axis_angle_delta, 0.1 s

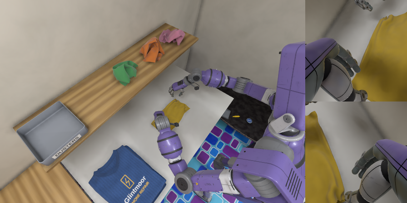R 609 -132 871, 0 0 -100, 74 67 0, 36, tips 15 21 125, 21 72 125, 4 73 125, -12 73 121. L 557 114 871, 0 0 -100, -74 68 0, 36, tips 15 -21 124, 21 -72 125, 4 -72 125, -13 -73 121. Base. Camera 288 509 1826, 36 -42 -83, -76 -65 0

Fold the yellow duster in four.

right position: -0.3 0.9 0.0; rotation: 0.00 0.00 1.00 8.0; gripper: 3.6; thumb: 0.0 0.0 0.0; index: 0.0 0.0 0.0; middle: 0.0 0.0 0.0; ring: 0.0 0.0 0.0
left position: -1.3 -0.8 -0.1; rotation: 0.00 0.06 -1.00 8.0; gripper: 3.7; thumb: 0.0 0.0 0.0; index: 0.0 0.0 0.0; middle: 0.1 0.0 -0.1; ring: 0.0 0.0 0.0
base: 0.0 0.0 0.0
